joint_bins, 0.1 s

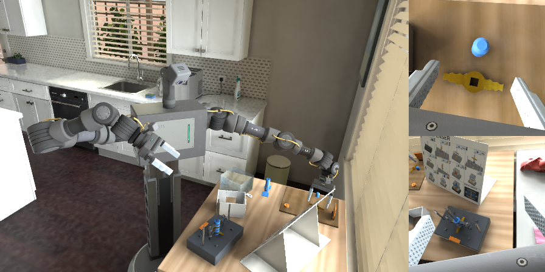R joints 113 49 -75 122 -56 9 -60, 507 -120 489, 41 71 -58, 86 -50 0, 110. L joints 68 60 -127 18 -33 74 -152, 447 723 44, 26 -43 -87, -85 -52 1, 88. Torso joints 815. Base. Camera 1372 -379 1016, -83 36 -42, 38 92 4

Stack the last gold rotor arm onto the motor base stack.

128 128 128 128 128 128 128 255 127 128 129 128 131 128 130 204 127 128 128 128
